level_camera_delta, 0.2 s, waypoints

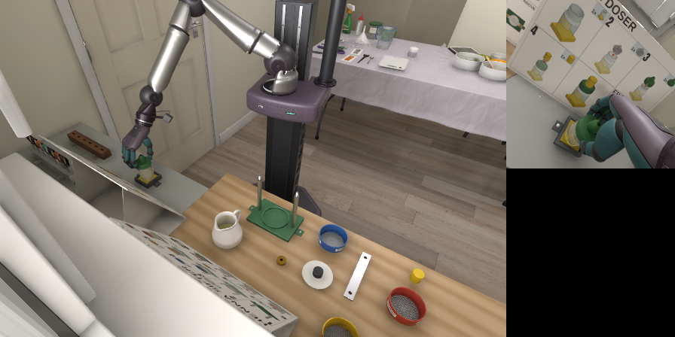R -399 678 814, 1 100 0, -57 1 -82, 45, tips 13 18 124, 22 77 125, 4 78 125, -13 71 121, -28 73 109. Base. Camera 771, 0 66 75, 100 0 0

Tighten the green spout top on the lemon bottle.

R498501500500548501486t505532491i498481496m501488497r500500500l500500500
